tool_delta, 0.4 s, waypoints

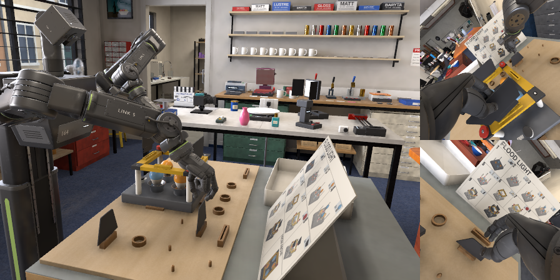R -12 356 770, 0 100 0, 97 0 -24, 19, tips 13 23 105, 20 55 105, 6 55 105, -8 34 56, -18 33 50. L -191 247 1011, -1 100 -7, -96 1 29, 0, tips 13 -32 104, 19 -44 105, 5 -43 105, -9 -35 47, -18 -35 43. Base. Camera 476, 1 26 97, 100 -3 0

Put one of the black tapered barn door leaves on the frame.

R500500500500500500499t500500500r500500500l501500499 L500500503504499505500t500492498i500505498m499505497r500499499l501501501 B500500499
